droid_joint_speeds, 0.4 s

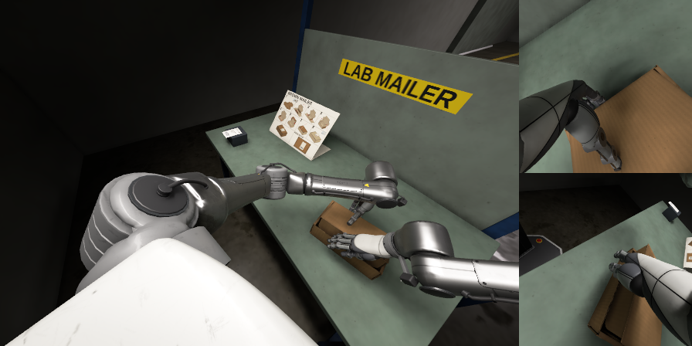R joints 94 40 -125 121 58 -24 25, 474 -64 950, -1 -30 -95, -1 95 -30, 39, tips 30 105 101, 29 155 104, 5 165 110, -19 155 106. L joints 53 18 -54 82 48 -93 60, 632 20 939, -52 1 -86, -86 1 52, 104, tips 9 12 133, 25 -107 136, 6 -111 136, -12 -113 132. Torso joints 866. Base. Camera 116 55 1566, 51 48 -72, 69 -73 0

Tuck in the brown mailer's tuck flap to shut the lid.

[-0.06, 0.05, 0.05, 0.11, -0.14, -0.10, 0.10, 0.62, 0.000, 0.000, 0.000, 0.000, 0.000, 0.000, 0.000, 0.000, 0.000, 0.002, 0.002, -0.003, -0.19, 0.14, -0.22, 0.43, -0.58, 0.21, 0.31, 0.02, 0.000, -0.003, 0.000, -0.001, -0.010, -0.003, 0.000, 0.000, 0.000, 0.000, 0.000, 0.000, -0.002, 0.000, 0.000, 0.000]
